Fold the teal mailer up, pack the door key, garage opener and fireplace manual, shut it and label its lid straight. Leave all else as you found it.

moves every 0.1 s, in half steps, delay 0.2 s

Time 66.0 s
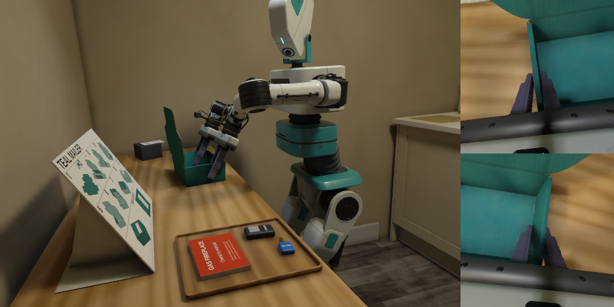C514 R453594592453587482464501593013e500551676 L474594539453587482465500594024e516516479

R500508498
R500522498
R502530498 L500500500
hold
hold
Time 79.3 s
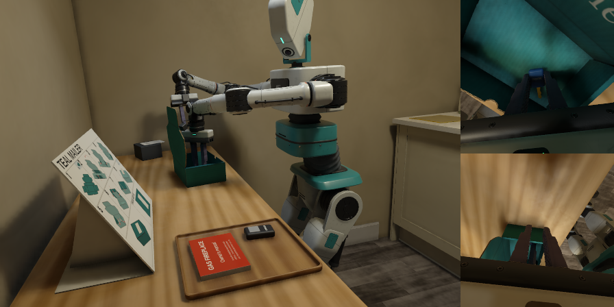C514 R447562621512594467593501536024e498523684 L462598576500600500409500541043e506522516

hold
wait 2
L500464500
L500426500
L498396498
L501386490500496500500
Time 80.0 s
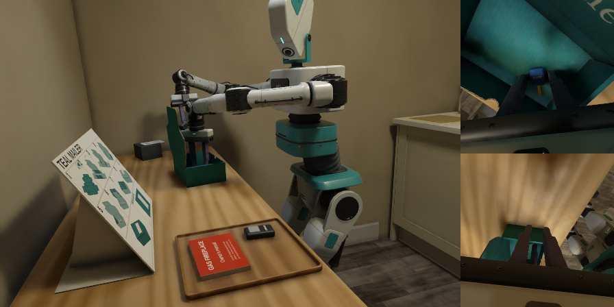C514 R447562621512594467593500536024e498523684 L462592576500600500409500541046e506517516

L514414456500482500500
L530454417500466498500
L537482392500456498500
L538494384498452498517
L540500384498450498500
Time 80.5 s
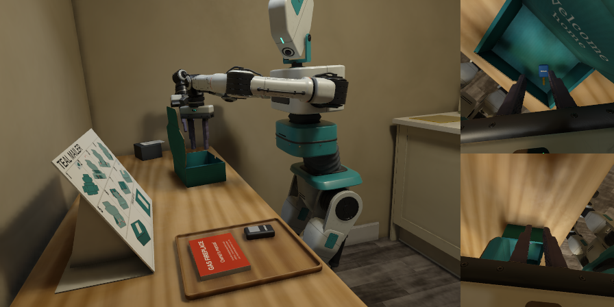C514 R447562621512594467593501536024e498523684 L467571561500600501402499520046e509507498

L540502384500450498500e551492394
L540504384500452498500
L540508384498452498500
L540510384498450498500
L540510384498452498500
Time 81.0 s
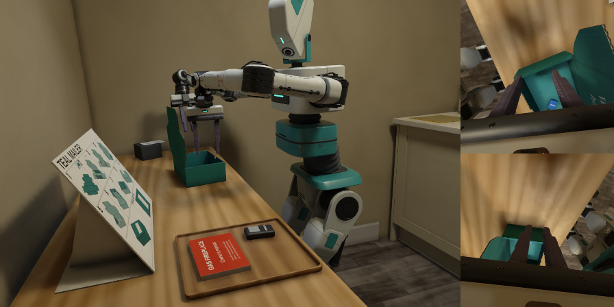C514 R447562621512594467593501536024e498523684 L478571529500600501403500474063e524506469

L540510384498452498500
L540508386500452498500
L538508386500452498500
L538510386498452498500e587506454
L540510386498452500500
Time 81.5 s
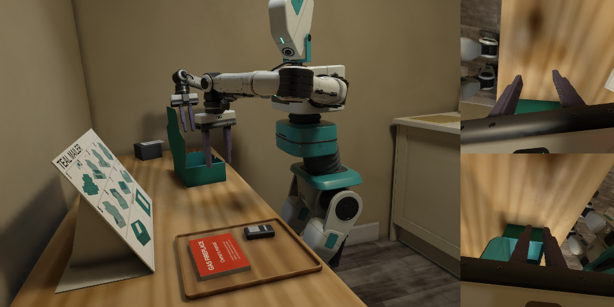C514 R447562621512594467593501536024e498523684 L489573497500600501426501433063e547510450

L540506386498452500500
L538508384498452498500
L538508386498454498500
L538508386498454500500
L538508386498452500500
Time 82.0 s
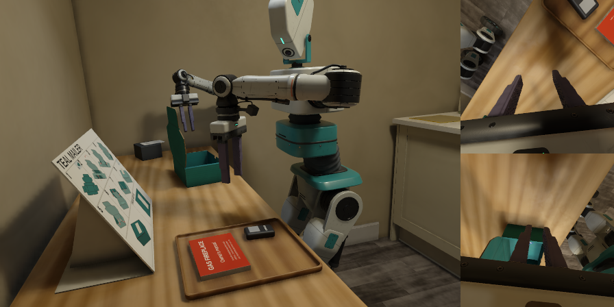C514 R447562621512594467593501536024e498523684 L499576469500600501459501409063e571514442

L538508386498452500500
L538508390498454500500
L533506406498460500500
L526506427498470500500
L514504460498484500500
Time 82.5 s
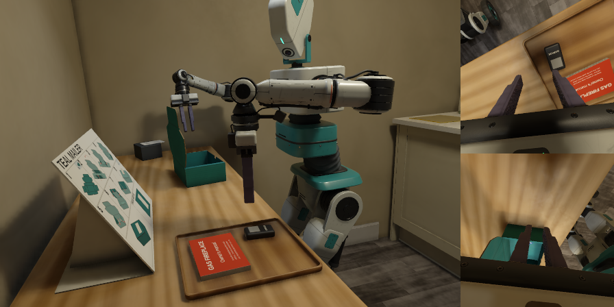C514 R447562621512594467593501536024e498523684 L510578438500600501503501400063e585517440

hold
hold
L500498502500500500500
hold
L498504500
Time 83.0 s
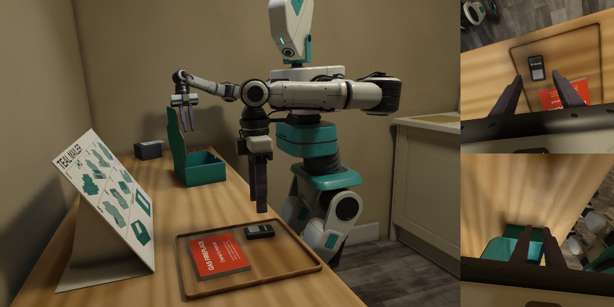C514 R447562622512594467593501536024e498523684 L513578431500600500514500401063e587518441

L496532499
L496560501
L500572500500498500500
L500568500
L500554500e496500499
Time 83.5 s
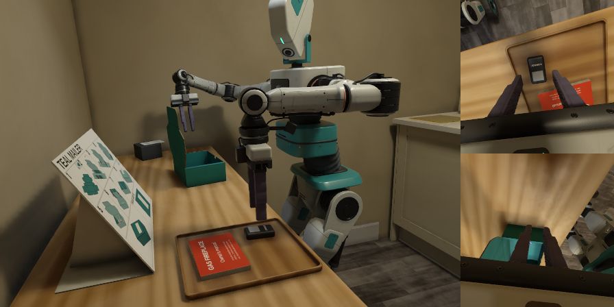C514 R447562621512594467593501536024e498523684 L512587431500600500514500401063e586519440

L500538500e496498497
L500518500
hold
hold
L500500500500500500460
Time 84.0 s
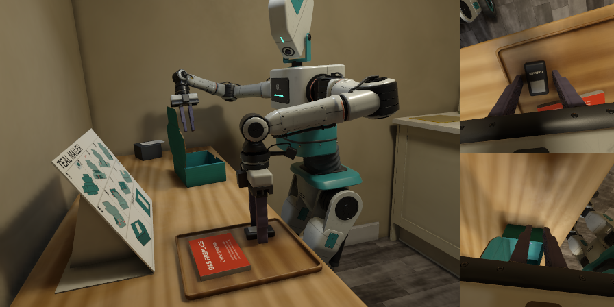C514 R447562621512594467593500536024e498523684 L512598431500600500515500401063e585519440

L500500500500500500460
L500500500500500500460
hold
L500500500500500500460
L500500500500500500460
L500500500500500500490
L500500500500500500490
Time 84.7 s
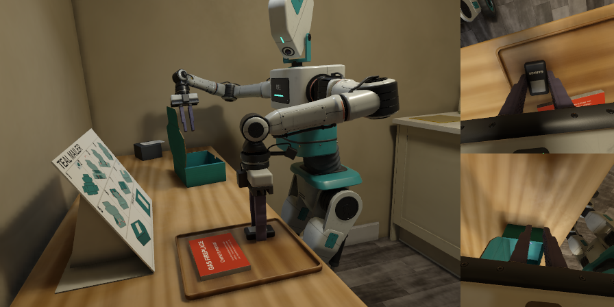C514 R447562621512594467593501536024e498523684 L512598431500600500515500401041e586519440

L500500500500500500490
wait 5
L500464502
L497432510500504500500
L483432546500514500500
L470450583500526498500
L463466604500532498500
Re500500502 L462478612500536500500e449484503
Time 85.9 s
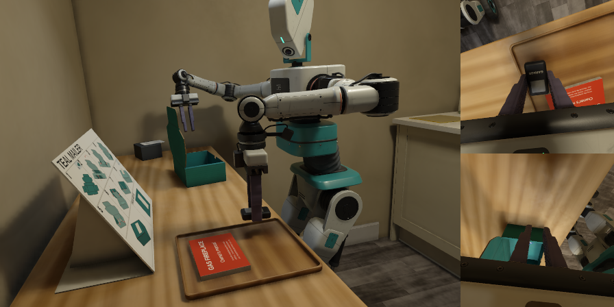C514 R447562621512594467593500536024e498523684 L507584444500600500501500400041e583518440

L462484616500536500500e441480506
L460484616502536500500e434484509
L460486616502536500500e427484514
L462486614502536500500
L462484614502534500500
